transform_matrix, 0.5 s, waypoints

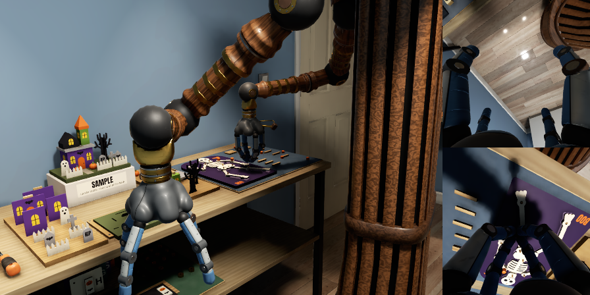R 500 -281 69, 0 0 -100, 61 80 0, 10, tips 0 -15 178, 15 0 178, -1 14 178, -15 -1 178. L 217 618 127, 0 0 -100, 0 -100 0, 195, tips 0 110 179, 110 0 179, 0 -110 179, -110 0 179. Base. Camera -286 1164 559, 52 -81 -26, -85 -53 -4
right matrix: -0.796 0.605 0.000 0.500 0.605 0.796 -0.005 -0.281 -0.002 -0.004 -1.000 0.069; gripper: 0.010; thumb: 0.000 -0.015 0.178; index: 0.015 0.000 0.178; middle: -0.001 0.014 0.178; ring: -0.015 -0.001 0.178
left matrix: 1.000 0.000 -0.003 0.217 0.000 -1.000 0.000 0.618 -0.003 0.000 -1.000 0.127; gripper: 0.195; thumb: 0.000 0.110 0.179; index: 0.110 0.000 0.179; middle: 0.000 -0.110 0.179; ring: -0.110 0.000 0.179
base: 0.000 0.000 0.000

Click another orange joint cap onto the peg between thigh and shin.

right matrix: -0.819 0.574 0.002 0.499 0.574 0.819 -0.001 -0.262 -0.002 0.000 -1.000 0.061; gripper: 0.000; thumb: 0.000 -0.009 0.174; index: 0.007 -0.001 0.174; middle: -0.001 0.004 0.173; ring: -0.005 0.000 0.172
left matrix: 1.000 0.000 -0.002 0.217 0.000 -1.000 0.000 0.618 -0.002 0.000 -1.000 0.127
